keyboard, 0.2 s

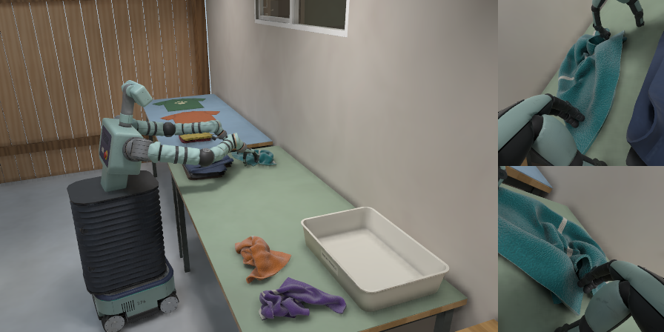R -14 918 2254, 9 99 6, 85 -11 52, 59, tips 13 3 105, 18 75 105, 4 75 105. L -130 925 2444, 5 100 0, -100 5 4, 59, tips 12 -4 104, 17 -75 106, 3 -75 106. Base. Camera 939, -1 38 92, 100 3 0

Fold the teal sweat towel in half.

R> a1 f7 w2 L> d1 r1 x1 index 0 0 -1
